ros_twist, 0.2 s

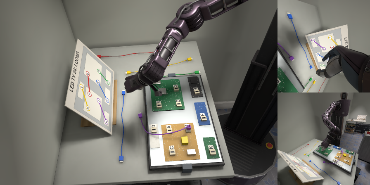R 497 -492 233, -48 -24 -85, 68 -70 -19, 19, tips 12 18 105, 12 62 106, 5 36 62, -8 33 56, -18 33 50. Base. Camera 1019 -71 1040, -50 -38 -78, -55 83 -6

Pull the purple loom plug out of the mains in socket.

twist: {linear: {x: 0.001, y: 0.004, z: -0.056}, angular: {x: 0.02, y: -0.01, z: 0.00}}
gripper: {position: 0.018}
thumb: {thumb_x: 0.000, thumb_y: 0.000, thumb_z: 0.000}
index: {index_x: 0.000, index_y: 0.000, index_z: 0.000}
middle: {middle_x: 0.000, middle_y: 0.000, middle_z: 0.000}
ring: {ring_x: 0.000, ring_y: 0.000, ring_z: 0.000}
little: {little_x: 0.000, little_y: 0.000, little_z: 0.000}
cmd_vel: {linear: {x: 0.000, y: 0.000}, angular: {z: 0.00}}
